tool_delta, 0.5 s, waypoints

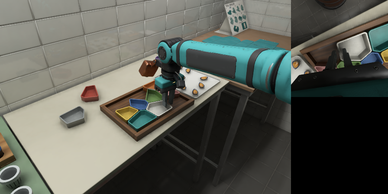R 95 492 678, 0 100 0, -83 0 -56, 20. Camera 539, 0 57 82, 100 0 0

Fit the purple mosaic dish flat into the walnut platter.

R449464464501500534500
